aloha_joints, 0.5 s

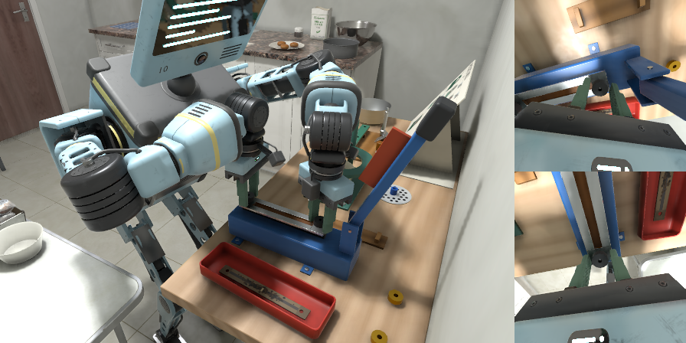R joints 138 20 -83 112 -73 96 -99, 403 -32 950, 0 0 -100, 22 -98 0, 35. L joints 148 4 -109 67 -61 85 -50, 578 4 950, 0 0 -100, 96 -29 0, 35. Torso joints 304. Base. Camera 874 -506 1434, -58 62 -53, 74 68 -1
[2.590, 0.075, -1.904, 1.164, -1.059, 1.487, -0.868, 0.32, 2.402, 0.352, -1.449, 1.954, -1.280, 1.670, -1.729, 0.32, 0.304, 0.000, 0.000, 0.000]

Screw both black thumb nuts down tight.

[2.667, 0.042, -2.040, 1.163, -0.924, 1.414, 0.064, 0.32, 2.326, 0.335, -1.365, 1.953, -1.327, 1.755, -2.685, 0.32, 0.302, 0.000, 0.000, 0.000]
